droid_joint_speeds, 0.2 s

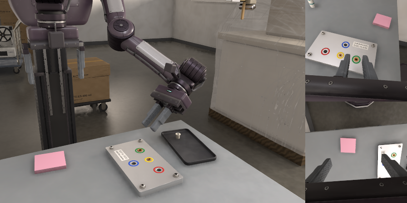R joints 107 23 -110 92 -76 15 158, 504 -87 230, 0 0 -100, 0 100 0, 110. L joints 47 -13 75 46 -85 -100 140, 596 136 88, 16 -77 -62, -98 -20 -1, 26. Torso joints 816. Camera 1201 -211 421, -81 47 -35, 49 87 3

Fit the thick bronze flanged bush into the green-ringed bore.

[0.00, 0.00, 0.00, 0.01, 0.00, 0.00, 0.01, 0.00, 0.35, -0.26, 0.77, 0.39, 0.15, -0.76, -0.40, 0.40, -0.001]
